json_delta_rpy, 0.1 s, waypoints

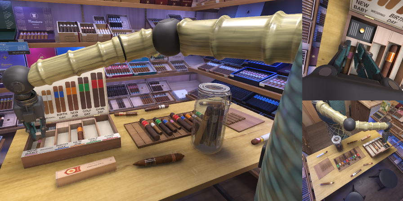R 905 144 822, 31 -10 -95, -31 -95 0, 21. Base. Camera 156 228 1189, 70 -62 -36, -66 -76 1

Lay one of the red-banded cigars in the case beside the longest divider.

{"arm": {"position": {"x": -4.3, "y": -13.2, "z": 20.3}, "rotation": {"roll": 0.0, "pitch": -0.1, "yaw": -0.2}}}
